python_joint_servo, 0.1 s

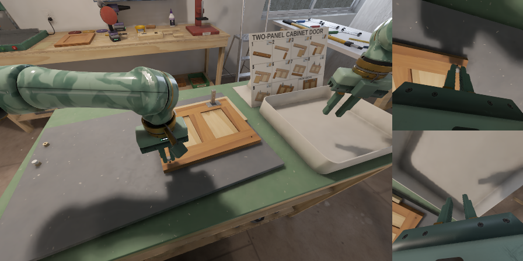R joints 121 62 -102 84 138 -118 80, 537 -426 134, 0 0 -100, -33 -95 0, 24. L joints 108 29 -93 118 128 -106 -36, 413 78 69, 0 1 -100, -34 94 0, 11. Torso joints 242. Base. Head 0 47. Camera 188 0 416, 69 0 -73, 0 -100 0
right.servo_j([2.109, 1.082, -1.776, 1.465, 2.404, -2.056, 1.397])
right.gripper.move(0.024)
left.servo_j([1.884, 0.498, -1.622, 2.068, 2.235, -1.856, -0.637])
left.gripper.move(0.011)
torso.move(0.242)
base.move(0.000, 0.000, 0.000)
head.move(0.000, 0.813)

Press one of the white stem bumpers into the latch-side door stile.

right.servo_j([2.110, 1.082, -1.776, 1.466, 2.404, -2.056, 1.398])
left.servo_j([1.858, 0.495, -1.629, 2.063, 2.201, -1.846, -0.643])
left.gripper.move(0.000)
